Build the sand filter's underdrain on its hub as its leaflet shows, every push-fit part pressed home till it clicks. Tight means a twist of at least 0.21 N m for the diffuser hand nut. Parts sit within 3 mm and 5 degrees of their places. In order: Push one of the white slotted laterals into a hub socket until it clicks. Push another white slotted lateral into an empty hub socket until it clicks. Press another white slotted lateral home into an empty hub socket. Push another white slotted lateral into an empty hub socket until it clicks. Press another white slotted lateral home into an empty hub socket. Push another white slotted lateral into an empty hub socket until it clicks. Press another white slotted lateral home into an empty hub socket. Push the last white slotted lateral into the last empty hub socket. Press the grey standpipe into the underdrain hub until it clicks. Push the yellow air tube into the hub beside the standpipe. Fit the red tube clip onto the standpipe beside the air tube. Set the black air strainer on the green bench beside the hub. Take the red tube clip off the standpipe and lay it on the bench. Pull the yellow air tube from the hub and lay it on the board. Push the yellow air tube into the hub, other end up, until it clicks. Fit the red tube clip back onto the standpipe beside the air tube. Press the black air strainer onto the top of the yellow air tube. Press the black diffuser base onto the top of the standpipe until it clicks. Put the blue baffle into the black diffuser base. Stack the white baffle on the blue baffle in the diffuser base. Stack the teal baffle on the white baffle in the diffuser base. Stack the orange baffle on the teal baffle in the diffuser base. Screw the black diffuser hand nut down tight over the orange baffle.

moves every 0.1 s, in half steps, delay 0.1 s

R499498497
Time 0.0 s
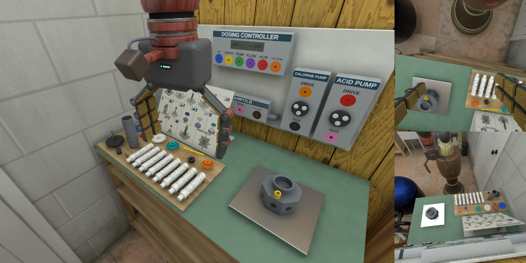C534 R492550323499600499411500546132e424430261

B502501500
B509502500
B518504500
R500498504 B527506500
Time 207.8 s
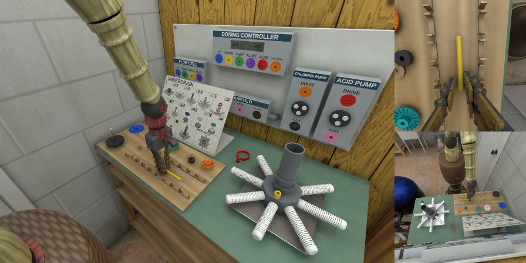C534 R462632392499600501436500423019e443470345

R499454497
R504440497500510500500
R506450492500530500500
R508472488500550500500
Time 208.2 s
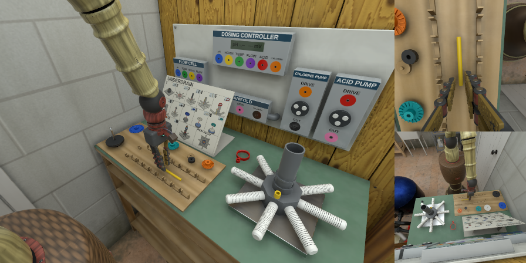C534 R462624392499600501433500426020e442464340

R509486491500562500500
R508494493499568502500
R507496495499568502500
R506494492500568500500
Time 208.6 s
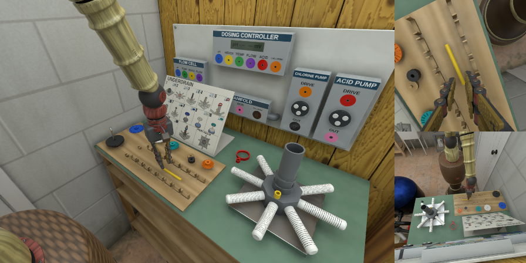C534 R464622390499600501408500461020e442463339

R506494492500570500500
R506496492502570501500
R508496493502570501500
R506498492500568500500
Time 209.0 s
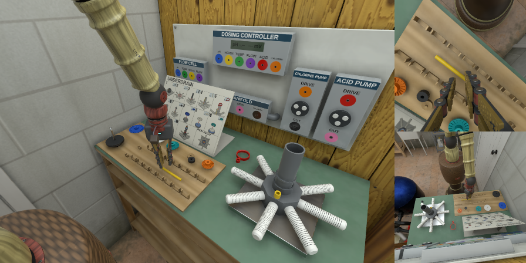C534 R465622389500600501400500509020e442462338

R506496492500568500500
R506498492500570500500
R506496492502570501500
R506498492502570501500
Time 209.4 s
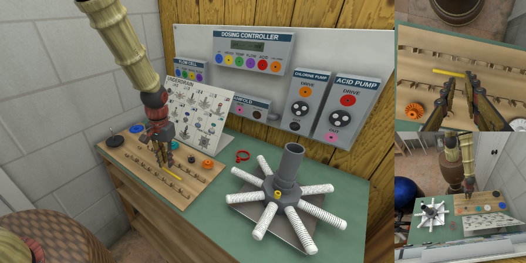C534 R466622388501600501416500554020e443462338

R506498492500568500500
R506498492499568502500
R505498494499568502500
R507498495502570501500
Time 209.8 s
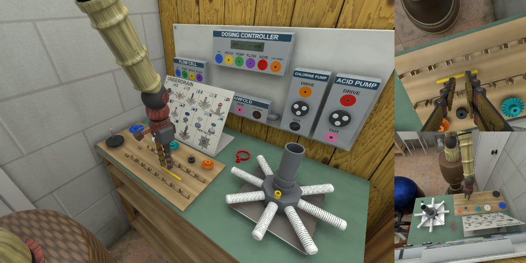C534 R467622387500600500451500587020e444462338

R506498492502570501500
R506498492500570500500
R506500492500568500500
R506500492500568500500
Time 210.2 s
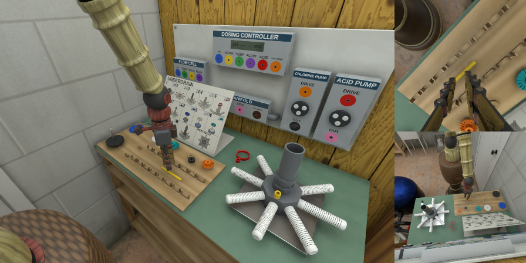C534 R469622386501600500498500600020e444463338

R506498492502570501500
R506498492502568501500
R506498492502562501500
R504500493500550500500
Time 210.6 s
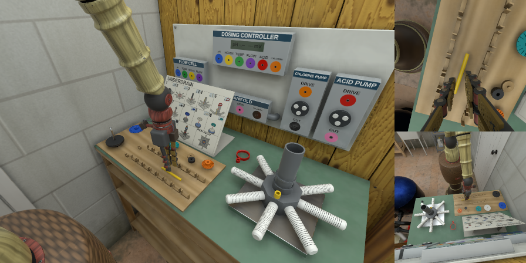C534 R470622385501600500544500590020e445463337

R503498495500538500500
R502498496500524500500
hold
hold
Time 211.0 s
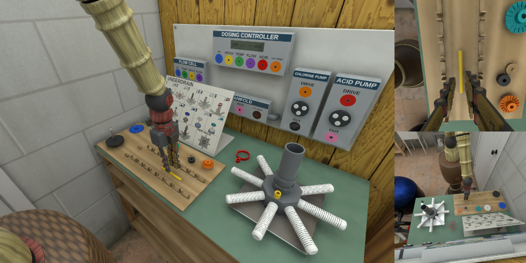C534 R470623385501600500564500577020e445463337

hold
R500520500
R498544504499498502500
R497552501
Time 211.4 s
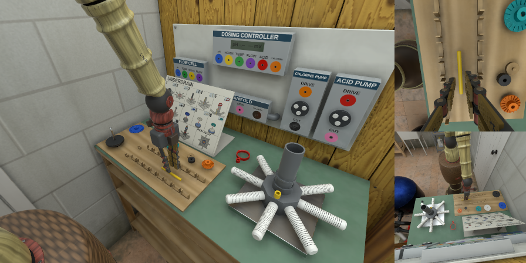C534 R470627385500600499564500577020e446466340

R502540501
R501520498
hold
hold
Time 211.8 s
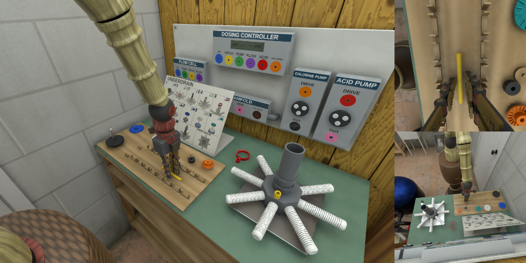C534 R470632385500600499563501577020e448470342

R500502496502500501480
hold
hold
hold
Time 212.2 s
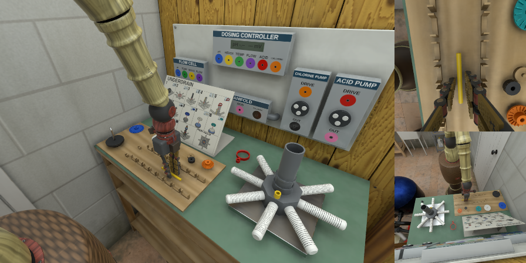C534 R470632385499600500563500577020e448470342

hold
R501502498
hold
hold
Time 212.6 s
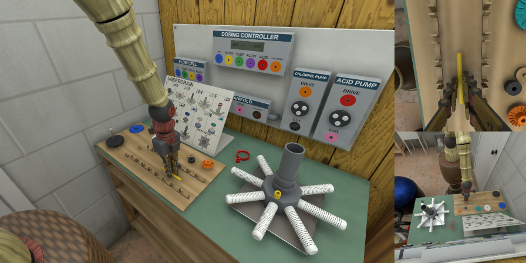C534 R470632385499600500563501577009e448470342

hold
hold
hold
hold
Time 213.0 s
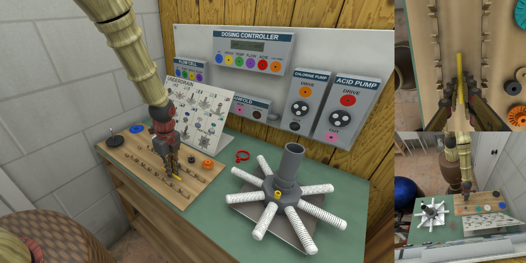C534 R470632385499600500563501577009e448470342

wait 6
Re520486546
R499494497
R499484497
R512468490501496498500
R533450478501490498500
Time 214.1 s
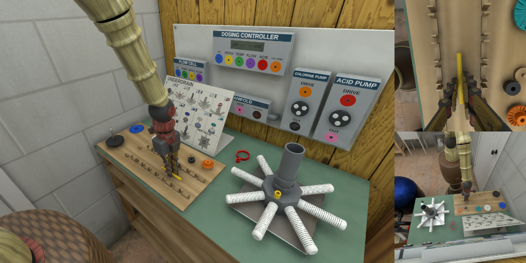C534 R470631385500600500563500577008e448468341

R561440463505480494500
R588440448512468488500
R605444440517462479500
R609450438520460472500
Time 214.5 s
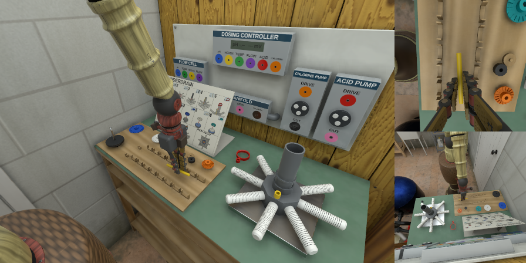C534 R484620378505600507549492587008e451459327

R595458447520464468500
R571470459514474471500
R552478472508484475500
R541482476506486479500
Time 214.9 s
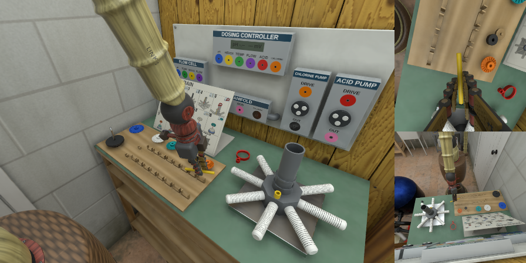C534 R501613368520595522526473593008e452455316

R540482477506486479500
R545478473508486475500
R562470464510482462500
R577464453512478448500
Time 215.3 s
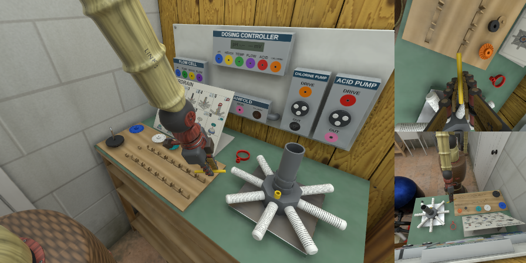C534 R510610364532590530511465593008e447458306

R586462449510478440500
R582466451506480438500
R579468457502486436500
R572468458501488436500
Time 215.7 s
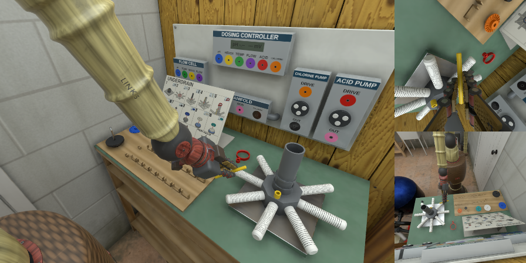C534 R526603356558569542481461590008e447463298

R570468459499490435500
R567470459497492434500
R564474460495494433500
R561478463494496435500
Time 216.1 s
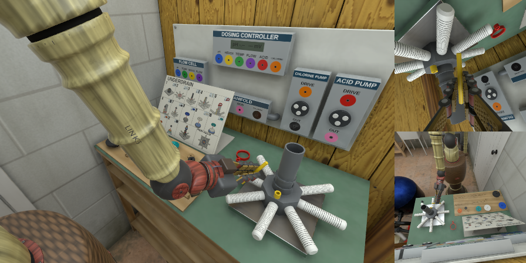C534 R540598348579539547460474588008e454475297

R555480465494500439500
R545486468495502446500
R530494475496504458500
R518502482498504472500
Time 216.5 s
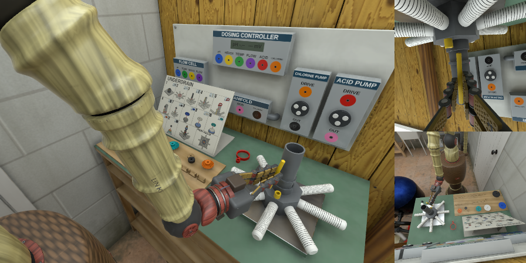C534 R551595342588507548452495588008e463491297

Re599512540
R499498497500502496500
R498494499
hold
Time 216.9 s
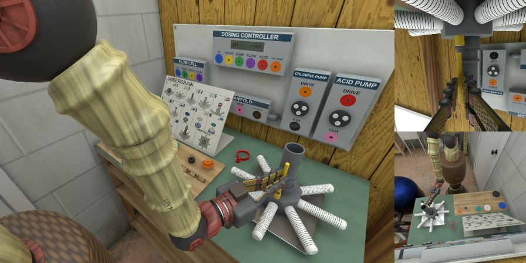C534 R553595341589500546454500589008e464495297

hold
hold
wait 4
R495496502
hold
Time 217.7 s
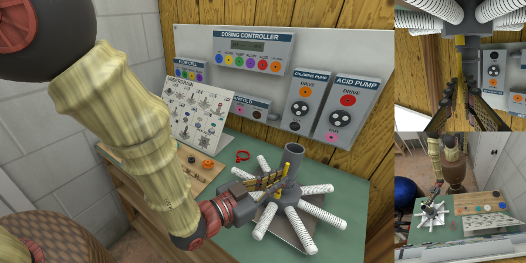C534 R553595341589500546454500589008e464495297

hold
hold
R499506502499500502500
R501514503496498503500
R499516502
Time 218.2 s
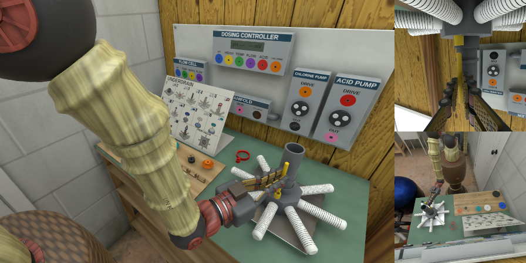C534 R553597341589501546454500589008e465496298

R497510501499500502500
R496510498
R496510498
R496508498
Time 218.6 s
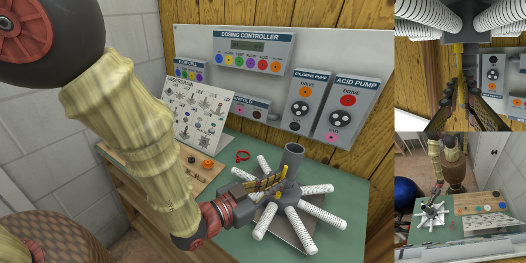C534 R553599342588502547453500589008e466498298

Re537498516
Re534494517
Re523494512
hold
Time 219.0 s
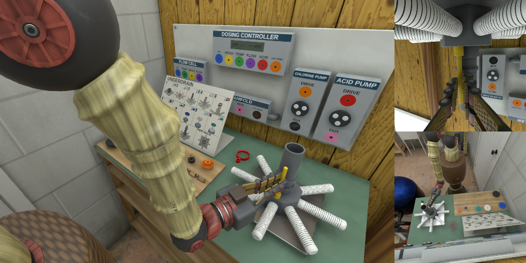C534 R553601342588502547453500588008e470498300

hold
hold
R495502497
R495508497
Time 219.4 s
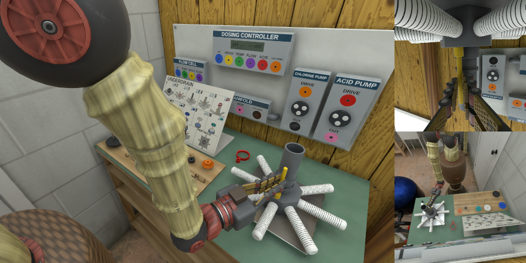C534 R553601342588501547453500588008e470498300

R495512497
R496512498
R496510498
R495508497498500504500
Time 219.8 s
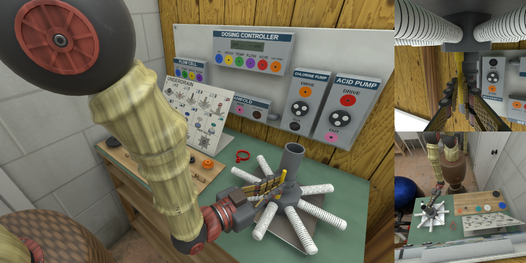C534 R553603342588501547453500588008e471500300

R495510497
R494512499497500505500
hold
R495512497
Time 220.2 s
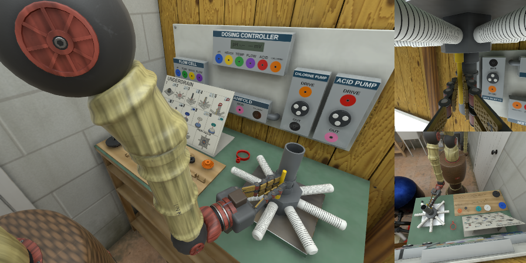C534 R553603342589502546454500589008e471500301

hold
hold
R495508497
R495504497499500502500
R495502497500500500500
